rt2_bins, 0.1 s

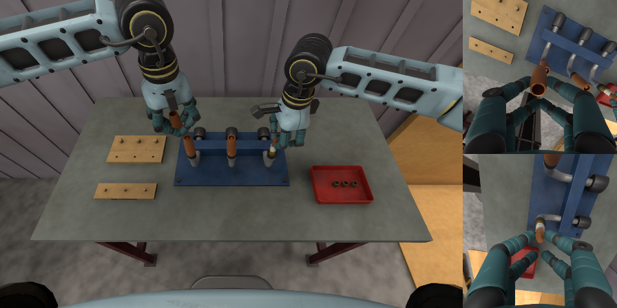R 460 -129 185, 0 0 -100, 98 18 0, 9, tips 19 -12 132, 19 13 131, -19 10 131, -19 -11 131. L 438 116 264, 0 0 -100, 38 -92 0, 16, tips 19 14 130, 19 -17 131, -19 -5 127, -19 5 127. Base. Head 0 57. Camera 125 0 632, 55 0 -84, 0 -100 0

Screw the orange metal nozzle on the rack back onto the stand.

0 125 129 128 128 128 87 255 128 135 124 128 119 122 128 119 122 128 137 122 128 128 128 128 128 128 252 128 128 128 128 128 128 128 128 128 128 128 128 128 128 128 128 128
